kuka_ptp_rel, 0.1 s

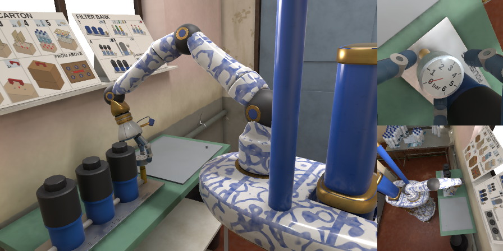R joints 8 51 35 88 -23 71 -95, 475 124 103, -36 -6 -93, -58 79 18, 61, tips 0 -38 146, 34 19 146, -33 20 147. Torso joints 564. Base. Camera -276 679 541, 64 -70 -32, -75 -66 -5

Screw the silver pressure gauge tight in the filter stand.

PTP_REL {A1 -0.27, A2 0.18, A3 -0.21, A4 -0.54, A5 0.18, A6 0.69, A7 0.28}
GRIP(54.4)
SET_thumb({thumb_x 0.0, thumb_y 3.0, thumb_z 0.0})
SET_index({index_x -3.0, index_y -2.0, index_z 0.0})
SET_middle({middle_x 3.0, middle_y -2.0, middle_z 0.0})
